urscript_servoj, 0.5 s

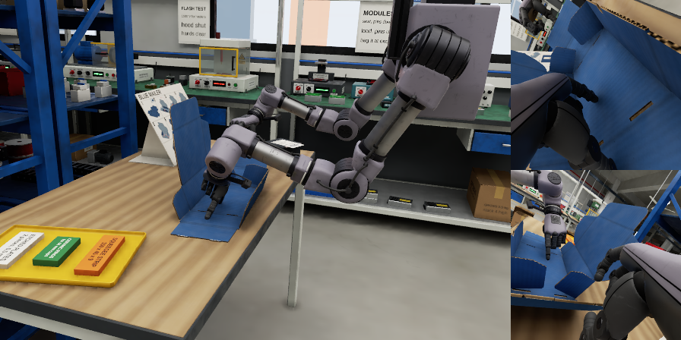R joints 25 24 85 82 -82 -54, 571 -237 109, 10 47 -87, 44 77 47, 28, tips 15 17 109, 24 76 110, 5 44 75, -11 40 66, -27 38 59. L joints 20 -9 89 29 -87 -86, 561 104 16, 34 -2 -94, -8 100 -4, 70, tips 15 12 123, 26 -103 125, 5 -43 75, -11 -40 66, -27 -37 59. Torso joints 444. Base. Camera 215 1202 498, 19 -93 -30, -98 -21 4
servoj([0.4398, 0.4127, 1.4888, 1.4360, -1.4251, -0.9436]) # right
rq_move(181) # right
set_thumb([0.015, 0.017, 0.109]) # right
set_index([0.024, 0.076, 0.110]) # right
set_middle([0.005, 0.044, 0.075]) # right
set_ring([-0.011, 0.040, 0.066]) # right
set_little([-0.027, 0.038, 0.059]) # right
servoj([0.3557, -0.1604, 1.5601, 0.4989, -1.5194, -1.4947]) # left
rq_move(68) # left
set_thumb([0.015, 0.012, 0.123]) # left
set_index([0.026, -0.103, 0.125]) # left
set_middle([0.005, -0.043, 0.075]) # left
set_ring([-0.011, -0.040, 0.066]) # left
set_little([-0.027, -0.037, 0.059]) # left
set_torso([0.444])
set_base([0.000, 0.000, 0.0000])

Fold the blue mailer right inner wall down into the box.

servoj([0.8210, 0.2262, 1.0788, 0.9676, -1.5025, -0.5018]) # right
rq_move(182) # right
set_ring([-0.011, 0.040, 0.067]) # right
set_little([-0.027, 0.037, 0.059]) # right
servoj([0.3435, -0.1628, 1.5403, 0.4818, -1.5026, -1.5092]) # left
rq_move(109) # left
set_thumb([0.018, 0.006, 0.125]) # left
set_index([0.025, -0.091, 0.127]) # left
set_torso([0.443])
set_base([0.000, 0.000, -0.0004])
